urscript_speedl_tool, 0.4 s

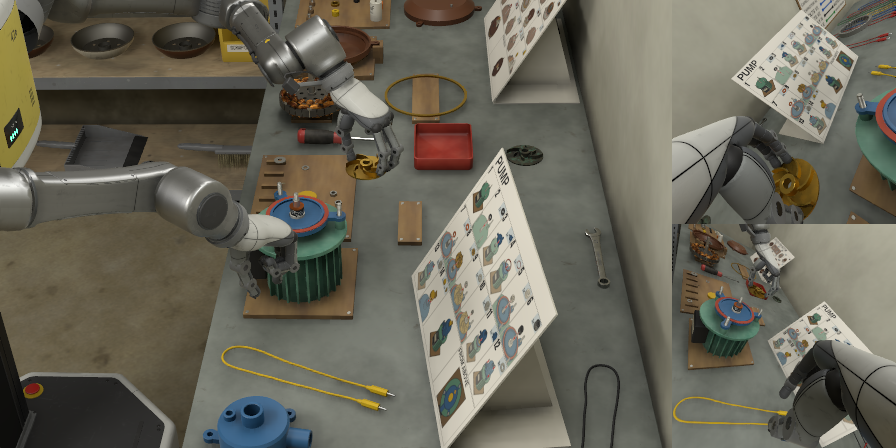R -145 1020 1254, 0 100 0, 76 0 65, 13, tips 15 30 134, 16 71 135, 7 47 81, -11 43 72. L 11 1087 1670, 2 100 -1, -84 2 55, 54, tips 13 -15 134, 26 -84 136, 7 -87 135, -11 -46 60. Base. Camera 1246, -2 59 81, 100 4 0

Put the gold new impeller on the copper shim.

speedl(in_tool([0.000, 0.000, 0.000, 0.00, 0.00, 0.00]), a=5) # right
rq_move(223) # right
set_thumb([0.000, 0.000, 0.000]) # right
set_index([0.000, 0.000, 0.000]) # right
set_middle([0.000, 0.000, 0.000]) # right
set_ring([0.000, 0.000, 0.000]) # right
speedl(in_tool([0.162, 0.019, -0.139, 0.00, 0.00, 0.00]), a=5) # left
rq_move(157) # left
set_thumb([0.000, 0.000, 0.000]) # left
set_index([0.000, 0.000, 0.000]) # left
set_middle([0.000, 0.000, 0.000]) # left
set_ring([0.000, 0.000, 0.000]) # left
set_base([0.000, 0.000, 0.000])
